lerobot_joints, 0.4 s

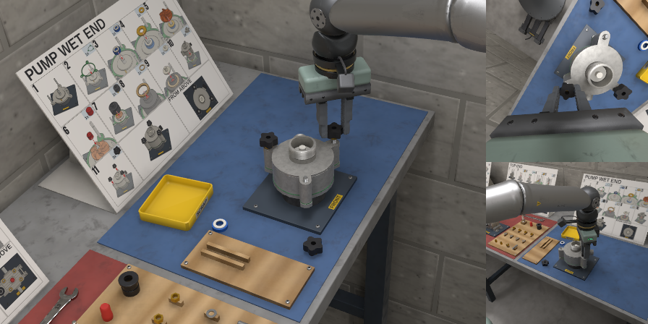R joints 66 28 44 88 -19 73 -150, 472 -303 984, 0 0 -100, 76 65 0, 28. Torso joints 406. Camera 71 607 1714, 43 -65 -62, -87 -49 -8
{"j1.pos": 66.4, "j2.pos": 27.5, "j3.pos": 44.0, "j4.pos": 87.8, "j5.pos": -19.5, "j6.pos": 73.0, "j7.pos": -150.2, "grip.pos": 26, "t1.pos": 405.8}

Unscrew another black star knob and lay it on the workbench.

{"j1.pos": 65.7, "j2.pos": 26.7, "j3.pos": 41.9, "j4.pos": 86.3, "j5.pos": -17.9, "j6.pos": 74.2, "j7.pos": -143.3, "grip.pos": 0, "t1.pos": 405.8}
